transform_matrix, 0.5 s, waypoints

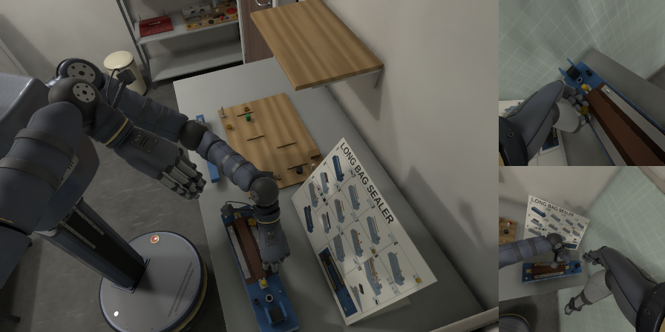R 440 29 439, 0 0 -100, 100 0 0, 96, tips 15 -12 123, 21 106 124, 4 106 125, -13 107 122, -28 104 102. L 627 31 89, 0 0 -100, -43 90 0, 11, tips 18 -34 123, 25 -61 125, 5 -59 124, -10 -43 56, -22 -42 51. Camera 727 -245 931, -24 55 -80, 95 30 -8
right matrix: 0.000 1.000 0.000 0.440 1.000 0.000 0.001 0.029 0.001 0.000 -1.000 0.439; gripper: 0.096; thumb: 0.015 -0.012 0.123; index: 0.021 0.106 0.124; middle: 0.004 0.106 0.125; ring: -0.013 0.107 0.122; little: -0.028 0.104 0.102
left matrix: -0.901 -0.435 0.001 0.627 -0.435 0.901 0.002 0.031 -0.001 0.001 -1.000 0.089; gripper: 0.011; thumb: 0.018 -0.034 0.123; index: 0.025 -0.061 0.125; middle: 0.005 -0.059 0.124; ring: -0.010 -0.043 0.056; little: -0.022 -0.042 0.051

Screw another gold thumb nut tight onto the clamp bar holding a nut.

left matrix: -0.903 -0.431 0.004 0.628 -0.431 0.903 0.002 0.030 -0.005 0.000 -1.000 0.091; gripper: 0.018; thumb: 0.018 -0.030 0.124; index: 0.026 -0.065 0.126; middle: 0.004 -0.063 0.124; ring: -0.010 -0.044 0.056; little: -0.022 -0.042 0.050
